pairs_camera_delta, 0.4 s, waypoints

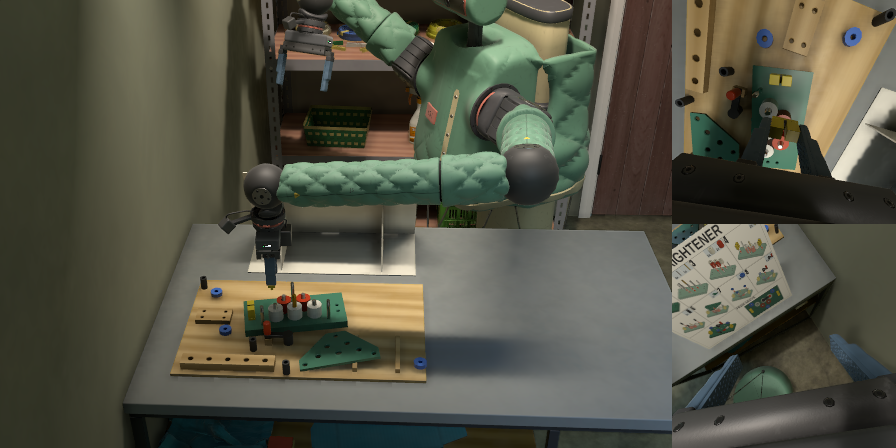R -84 -347 2091, -16 98 14, -91 -20 35, 110. L -134 104 1768, 1 85 52, -1 -52 85, 33. Base. Camera 1140, -2 -85 -53

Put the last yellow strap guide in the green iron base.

R: position x=+0 y=+0 z=+0 rotation rx=+0.0 ry=+0.1 rz=+0.0 | L: position x=+130 y=-24 z=-8 rotation rx=+0.2 ry=-3.5 rz=-2.4 grip=-3 | base forward=+0 left=+0 turn_left=+0.0
